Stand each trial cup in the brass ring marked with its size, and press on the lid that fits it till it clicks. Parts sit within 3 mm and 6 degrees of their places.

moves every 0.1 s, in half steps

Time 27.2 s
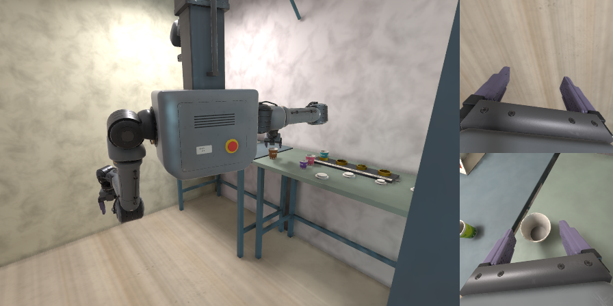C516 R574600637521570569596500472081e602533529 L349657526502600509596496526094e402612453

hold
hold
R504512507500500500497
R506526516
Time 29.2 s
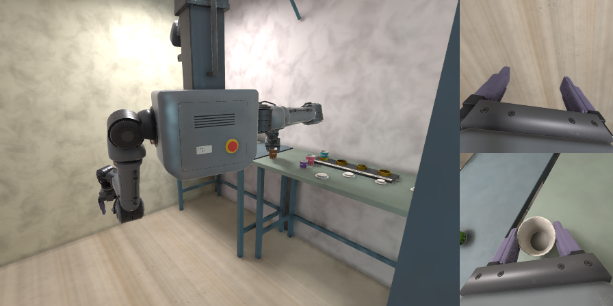C516 R576609643521570569596500472062e598533534 L349657526502600509596496526094e402612453

R500500500500500500497
hold
hold
R500500500500500500497
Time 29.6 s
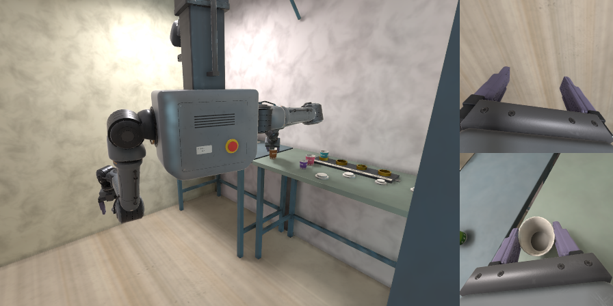C516 R576609643521570569596500472059e598533534 L349657526502600509596496526094e402612453

R500498500
R501486499
R507470493500500500497
R526454473500504500496
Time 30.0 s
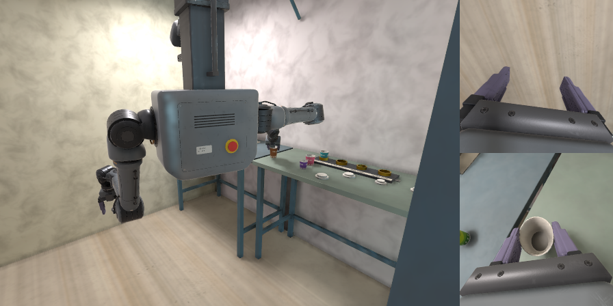C516 R577605642521570569596500471056e599533533 L348657526502600509596496526094e402612453

R546444452500508500500
R563444439500512500500
R573452432500516500500e537514425
R580460431500520500497e528522427
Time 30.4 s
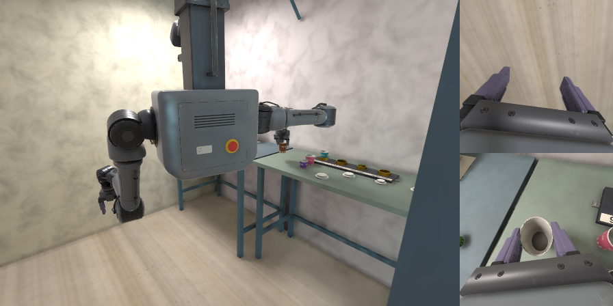C516 R592593628528569566592500462054e607534518 L349657526502600509596495526094e402612453

R583468431500520500496
R589474431500520500508
R593478433500522500500
R596484438500524500497
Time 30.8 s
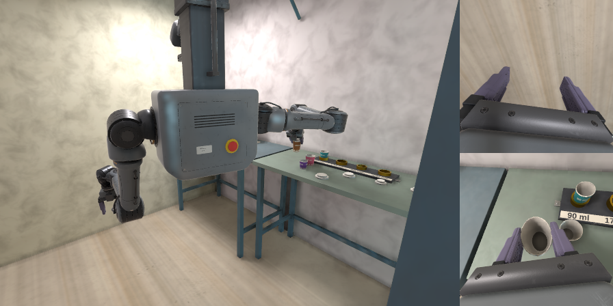C516 R611587613538569561585500447051e612538502 L349657526502600509596495526094e402612453

R597490443499524499500e509516448
R600498446497524500500
R601504447499522501508
R605508451500522500500
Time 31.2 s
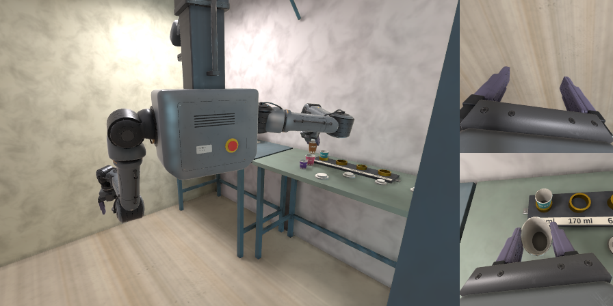C516 R633587601547570553575500433050e613540492 L349657526502600509596495526094e402612453

R606514459501520499500e501508466
R604520468501518499497e499510479
R603526473500518500508e502504487
R593528479500514500500
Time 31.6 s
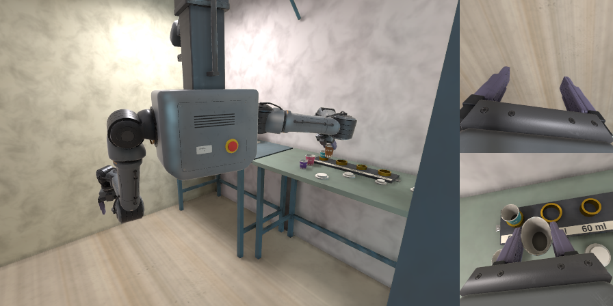C516 R656592594554570546565500424050e613541487 L349657526502600509596496526094e402612453

R581528485499510499500
R557522494
R534514498500502500500
R514506501500502500508
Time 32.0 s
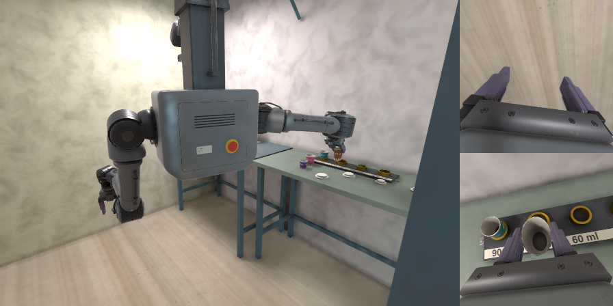C516 R667596593556570544562500421049e613540488 L349657526502600509596496526094e402612453

Re500506500
hold
hold
hold
hold
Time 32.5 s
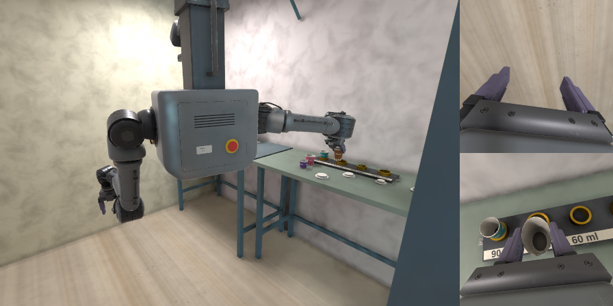C516 R667596593557570544562499421048e613540488 L349657526502600509596496526094e402612453

R508500506
R518502513
R527504524
R534504531
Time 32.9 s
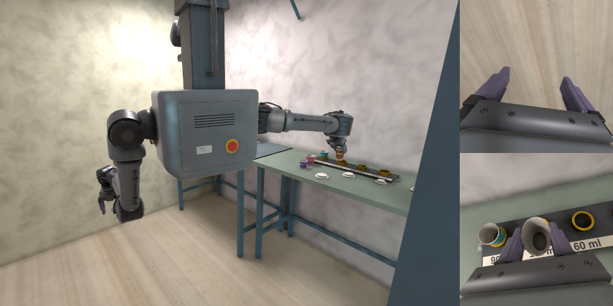C516 R672597596556570543562499421048e613540492 L349657526502600509596496526094e402612453

R536506530501500499500
R532510525
R523514516
R511516509e497508514
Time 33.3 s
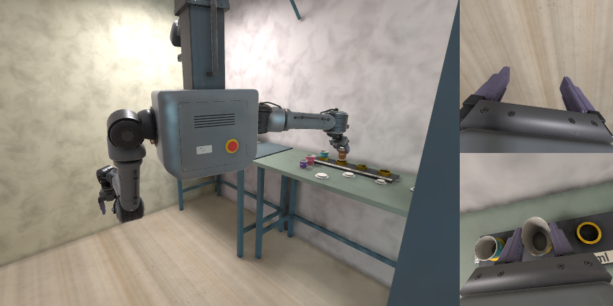C516 R678599601557570544562499421048e612538501 L349657526502600509596496526094e402612453

R503520503
R500524500
R501526499
R501522499501500501535
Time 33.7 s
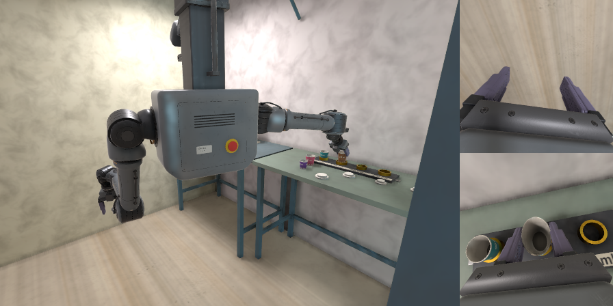C516 R678605601557570544562499421048e612539502 L349657526502600509596496526094e402612453

R500512500
hold
hold
hold
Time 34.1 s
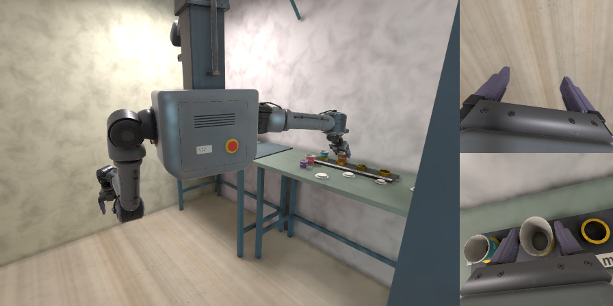C516 R678606601556570544562500421072e612540502 L349657526502600509596496526094e402612453

hold
R500500500
hold
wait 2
R490490495
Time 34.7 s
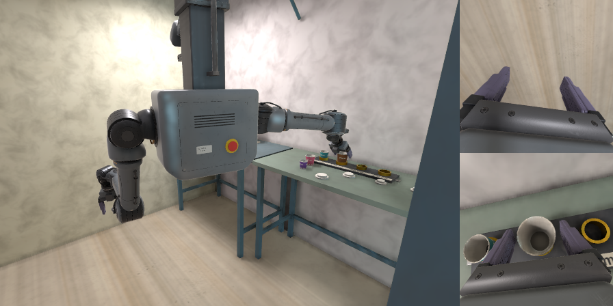C516 R678606601556570544562500421083e612540502 L349657526502600509596496526094e402612453

R478482491
R454476480499496501500
R427474475499492501481e506508442
R409480473499492501500e505508441
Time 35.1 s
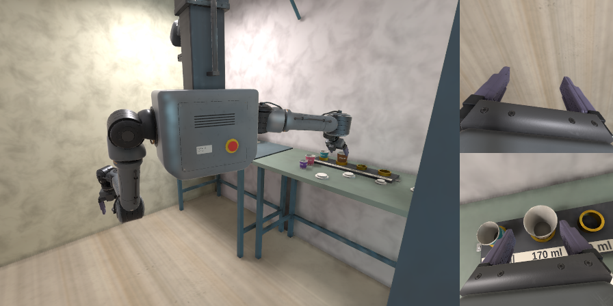C516 R668601598555570545564500423083e613540493 L349657526502600509596495526094e402612453

R400490475499490501500e502508449
R395496478497488503500e502508455
R393500479497486503500e499510463
R393506479497486503500e498506472
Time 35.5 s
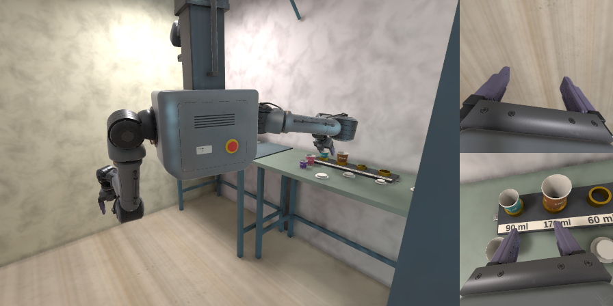C516 R646599592550571549570500429064e613542483 L349657526502600509596496526094e402612453

R393512479497488503500e499504479
R395514481497488503500e499504487
R396516485497488503500e499502499
R406518487497490503500e500502506
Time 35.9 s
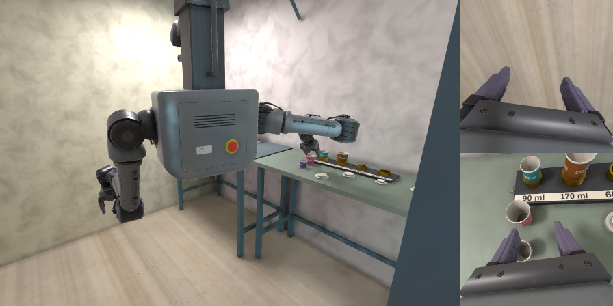C516 R623602588545573552576500435064e613543480 L349657526502600509596496526094e402612453

R423518490e502500511
R449520495499496501500
R473518500
R491510503
